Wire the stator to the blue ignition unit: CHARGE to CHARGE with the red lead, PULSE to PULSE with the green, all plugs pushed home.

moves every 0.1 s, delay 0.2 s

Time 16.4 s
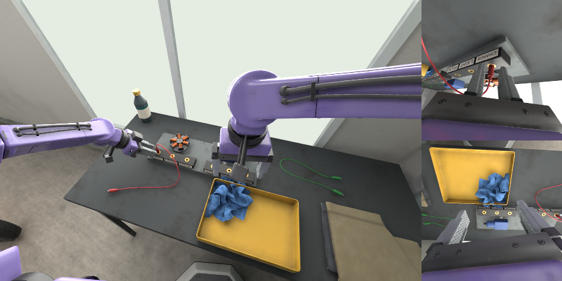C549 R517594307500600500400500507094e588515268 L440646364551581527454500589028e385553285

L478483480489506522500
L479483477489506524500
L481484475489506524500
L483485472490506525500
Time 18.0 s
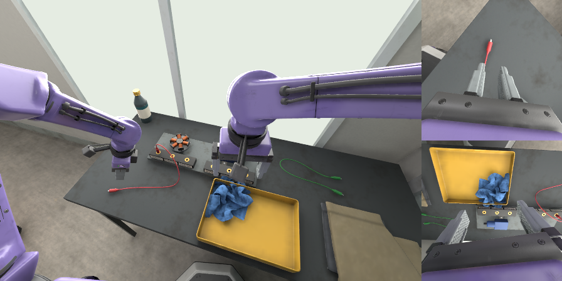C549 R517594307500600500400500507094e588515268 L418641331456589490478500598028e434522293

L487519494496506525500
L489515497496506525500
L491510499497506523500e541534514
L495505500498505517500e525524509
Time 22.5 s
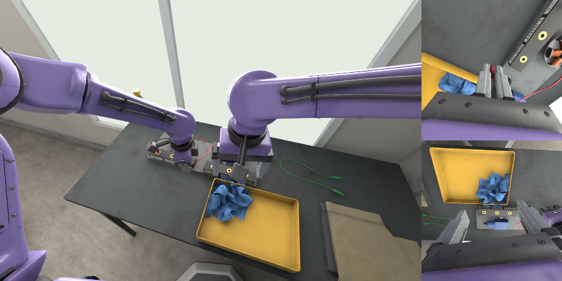C549 R517594307500600500400500507094e588515268 L483634336504600500497500600011e433524294

L568510513500502473500
L560514514500503473500
L543517513500503473500
L527517511500502474500
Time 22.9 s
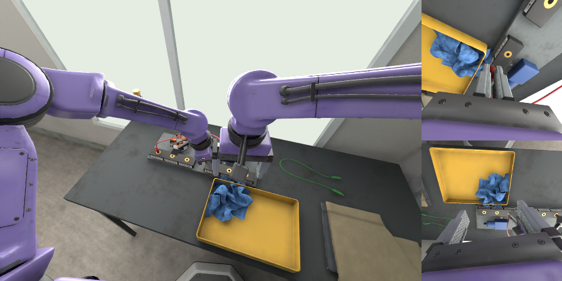C549 R517594307500600500400500507094e588515268 L509636340535593499501500600011e432538304

L513513508500501481500
hold
hold
hold
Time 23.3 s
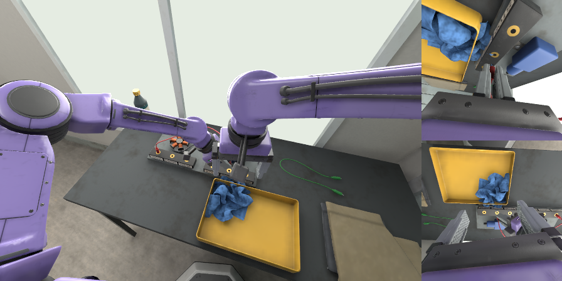C549 R517594307500600500400500507094e588515268 L518641343558582498504500600011e425552309

hold
hold
L500507500
L501513500
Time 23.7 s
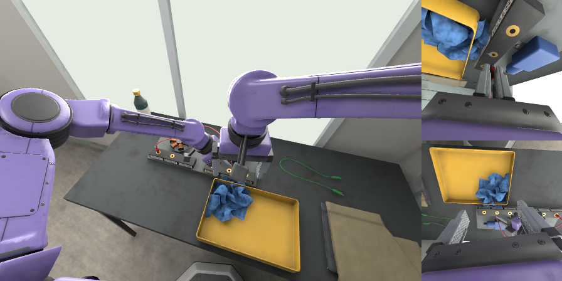C549 R517594307500600500400500507094e587515268 L518641343559580498504500600011e424552309

L501517500
L501515500
L500512500
L500510500
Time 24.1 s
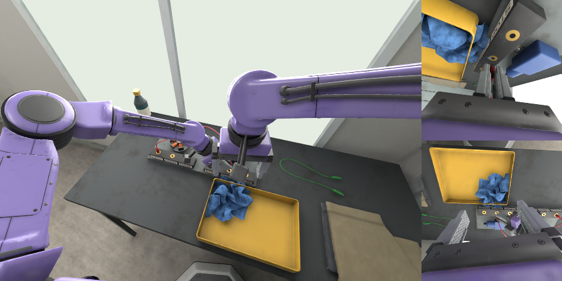C549 R517594307500600500400500507094e588515268 L519645343559580498504500600011e425555310

L500509499
L500511499
L500514499
L500516499
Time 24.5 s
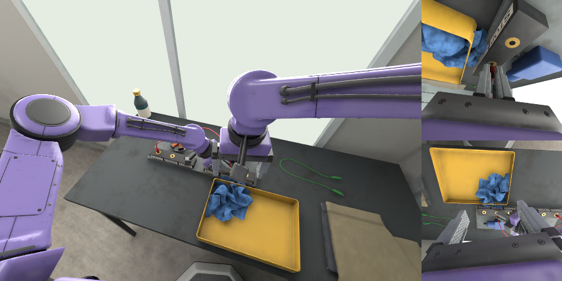C549 R517594307500600500400500507094e588515268 L519647344560580498504499600011e425556311

L500519499
L500521499
L500522499
hold
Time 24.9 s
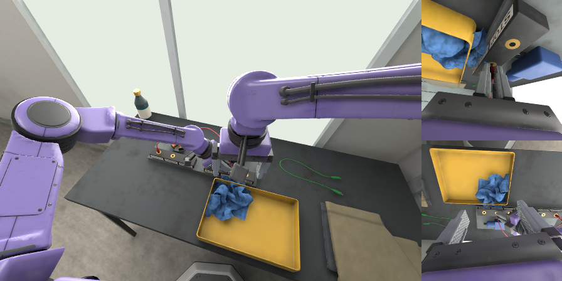C549 R517594307500600500400500507094e588515269 L519648345562579499503498600011e424558312

hold
hold
L500517499
L500511499e508500502
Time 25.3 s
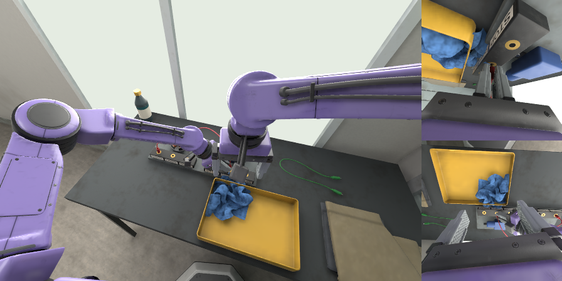C549 R517594308500600500400500507094e588515270 L519648345563578500503498600011e424559312

L501500500
L501491500
L501483500
L501477500
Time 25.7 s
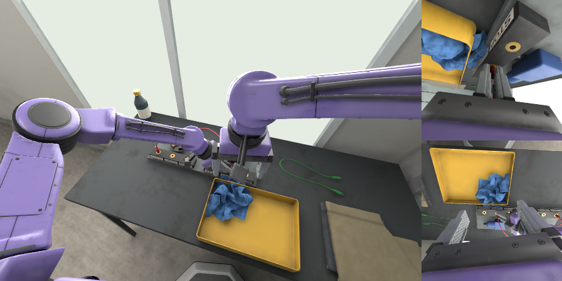C549 R517594307500600500400500507094e588515268 L519648344561579498504499600011e424558311

L500473500
L500471500
hold
hold
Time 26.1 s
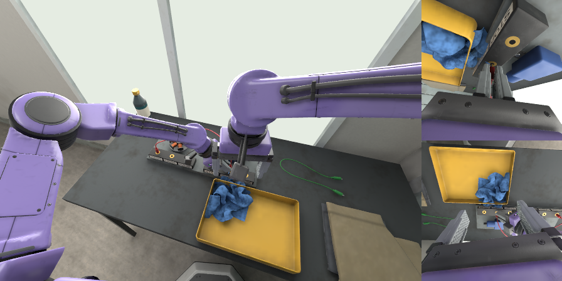C549 R517594307500600500400500507094e587515267 L519644343559581498504500600011e425554309

hold
hold
hold
hold
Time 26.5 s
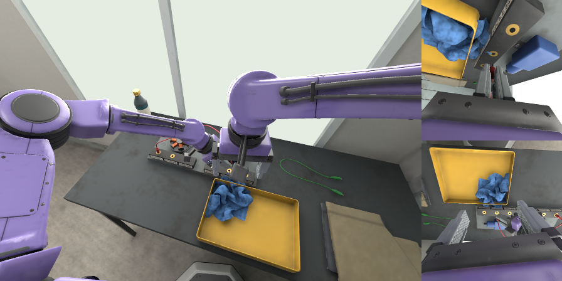C549 R517594307500600500400500507094e588515268 L519641343559580498504500600011e424553309

hold
R502510508500502500460 L493500503
R503520517500504500460 L485499505
R505533528500505500460 L474498508
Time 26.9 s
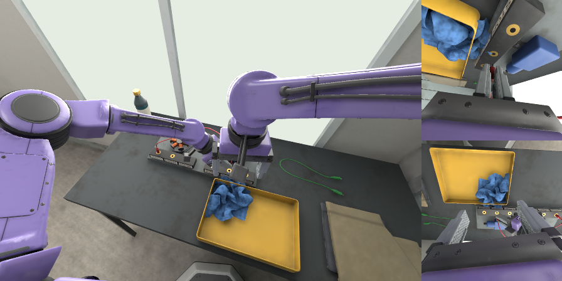C549 R517594307500600500400500507094e588515268 L519641343559580498504500600011e424553309

R505542536500505500470e491518529 L467497510
R506549541500505500500e490523533 L462497512
R507552542500506500500e489526534 L461497512
R507553541501506500500e488527533 L463497511
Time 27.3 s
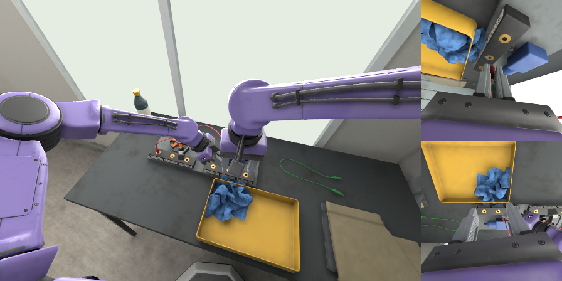C549 R519602314500600500401500512054e585518274 L512640346560580498504499600011e418554308

R506554540501506500500e486529532 L467497509
R504556537501506500500e484531532 L473498508
R501558534501505500500e483533531 L480499506
R499556529501505500500e482533528
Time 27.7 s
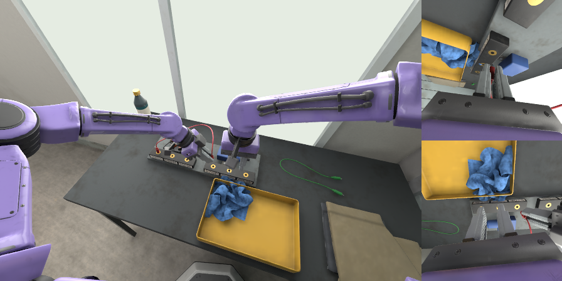C549 R521619328500600499402500518024e582526284 L500639349560580498504500600011e409555305

R497553523501505500500e482532524 L495500502
R497543517501506500500
R497532512501506500500
R497519507
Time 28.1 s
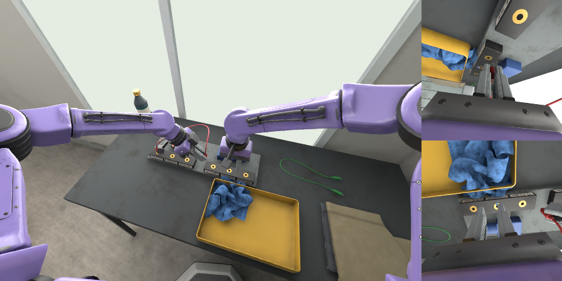C549 R521637338500600499403501524024e576537294 L495639351559580498504500600011e406556303

hold
hold
hold
hold
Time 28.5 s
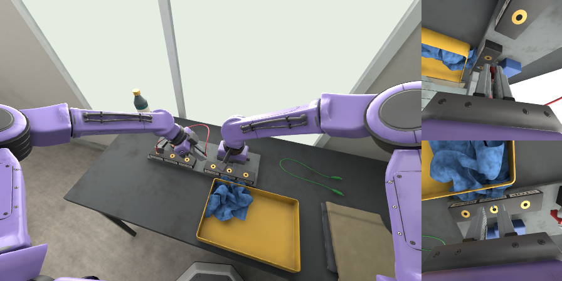C549 R520646341500600500404501529024e572542297 L495639351559580498504500600011e406556303

R500504500500500501500
R500508500
R500512499
R500513500
R500512499
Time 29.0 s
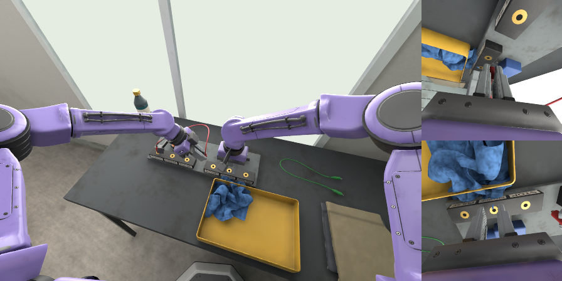C549 R520647341500600500404500529024e572543298 L495639351559580498504500600011e406556303

R500509500
R500506500
hold
R500502500
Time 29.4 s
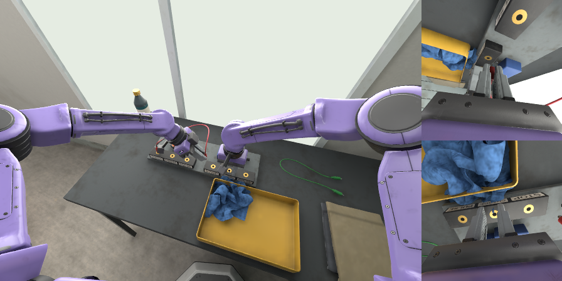C549 R520651341500600500404500529024e571545299 L495639351559580498504500600011e406556303

hold
R500501500500500500476
hold
hold
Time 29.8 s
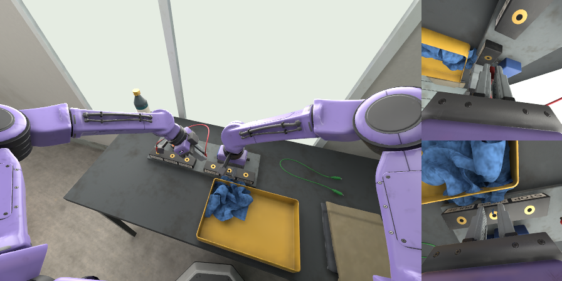C549 R520652341499600500404500529024e571545299 L495639351559580498504500600011e406556303

hold
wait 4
R500499499
R500497497500501500500
R499496496
